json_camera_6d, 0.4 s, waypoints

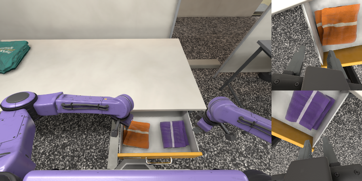R 313 189 594, 0 58 81, 76 -53 38, 29. L -72 178 626, -9 57 82, 89 41 -19, 53. Base. Head 0 54. Camera 1453, 0 -58 -81
{"right": {"position": [0.313, 0.189, 0.594], "rotation": [-0.654, -0.615, 0.441, 0.756, -0.533, 0.379], "gripper": 0.029}, "left": {"position": [-0.072, 0.178, 0.626], "rotation": [0.440, -0.713, 0.546, 0.894, 0.405, -0.191], "gripper": 0.053}, "base": [0.000, 0.000, 0.000], "head": [-0.001, 0.950]}

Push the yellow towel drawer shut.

{"right": {"position": [0.313, 0.189, 0.593], "rotation": [-0.654, -0.615, 0.441, 0.756, -0.533, 0.379], "gripper": 0.029}, "left": {"position": [-0.136, 0.157, 0.616], "rotation": [0.625, -0.620, 0.474, 0.779, 0.532, -0.332], "gripper": 0.056}, "base": [0.000, 0.000, 0.000], "head": [-0.003, 0.950]}
